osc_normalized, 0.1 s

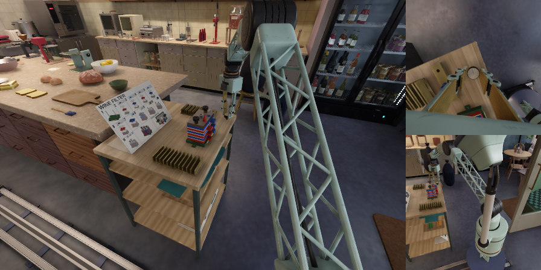R 973 -250 903, 0 0 -100, -94 -35 0, 41. Base. Head -16 37. Camera 64 186 1465, 77 -23 -60, -28 -96 0

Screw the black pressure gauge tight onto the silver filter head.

[0.000, 0.000, -0.002, 0.000, 0.000, 0.000, 0.62, 0.000, 0.000, 0.000, 0.000, 0.000]
